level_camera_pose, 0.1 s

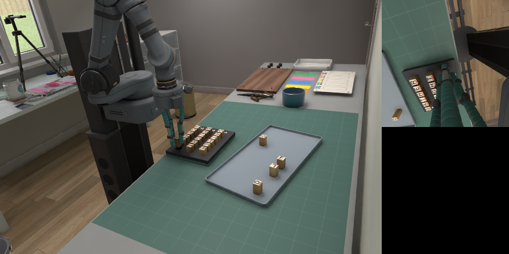R -109 483 887, 0 100 -1, -100 0 4, 24. Base. Camera 546, -5 44 90, 99 11 0
R473621472500600499400500504024 B500500500

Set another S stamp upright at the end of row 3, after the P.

R473622472500600499400500504014
